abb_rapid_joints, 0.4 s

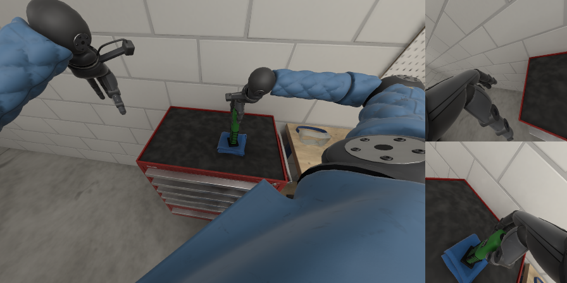R joints 59 84 -60 130 51 -80 75, 420 -416 187, 0 0 -100, 89 -46 0, 38, tips 16 17 124, 26 73 125, 6 72 125, -14 66 121. L joints 88 1 -64 75 45 -98 61, 576 -40 318, 0 0 -100, -100 0 0, 96, tips 17 13 122, 29 -106 123, 6 -107 125, -18 -107 121. Torso joints 516. Camera 88 -49 559, 54 -40 -74, -59 -81 0
T_ROB_R: MoveAbsJ [58.7,84.5,-59.6,130.0,50.8,-79.7,75.0], vmax, fine, tool0;
T_ROB_R: g_MoveTo 38.3;
T_ROB_R: Set_thumb [16.5,17.4,123.6];
T_ROB_R: Set_index [25.9,72.6,124.9];
T_ROB_R: Set_middle [5.6,71.8,124.6];
T_ROB_R: Set_ring [-14.3,66.2,121.0];
T_ROB_L: MoveAbsJ [88.5,0.9,-64.3,74.7,44.7,-98.3,61.0], vmax, fine, tool0;
T_ROB_L: g_MoveTo 96.0;
T_ROB_L: Set_thumb [16.9,12.6,122.0];
T_ROB_L: Set_index [29.1,-106.0,123.5];
T_ROB_L: Set_middle [5.6,-106.9,124.6];
T_ROB_L: Set_ring [-18.0,-107.0,121.0];
Set_torso [515.6];

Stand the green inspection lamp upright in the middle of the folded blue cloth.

T_ROB_R: MoveAbsJ [58.2,84.6,-59.9,130.0,50.3,-79.1,75.3], vmax, fine, tool0;
T_ROB_R: g_MoveTo 38.0;
T_ROB_R: Set_thumb [16.2,16.3,123.6];
T_ROB_R: Set_index [25.8,73.5,124.8];
T_ROB_R: Set_middle [5.6,72.3,125.1];
T_ROB_R: Set_ring [-14.5,66.2,121.1];
